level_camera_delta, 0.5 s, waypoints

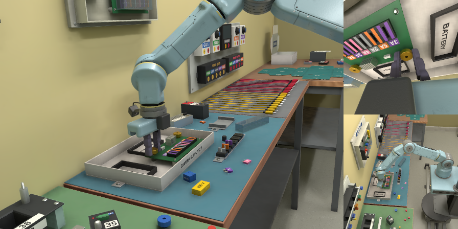R -60 309 788, 0 100 0, -60 0 -80, 22. Base. Camera 342, -2 27 96, 100 6 0

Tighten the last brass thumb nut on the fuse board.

R504501489500617500496 B500500500
